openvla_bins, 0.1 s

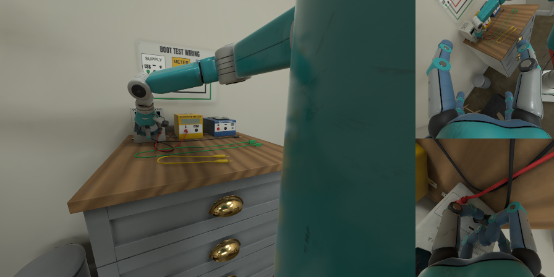R -248 -14 587, -18 71 68, -94 8 -34, 5, tips 0 -11 110, 13 0 73, 0 8 110, 1 0 72. L -328 -256 -99, 20 35 92, 97 -20 -13, 126, tips 0 73 123, 73 0 123, 0 -73 123, -73 0 123. Base. Head -58 13. Camera 157, 0 -97 -23

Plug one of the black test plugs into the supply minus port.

127 128 129 128 128 128 0 128 128 128 128 128 128 128 128 128 128 128 128 128 128 128 128 128 128 255 128 128 128 128 128 128 128 128 128 128 128 128 128 128 128 128 128
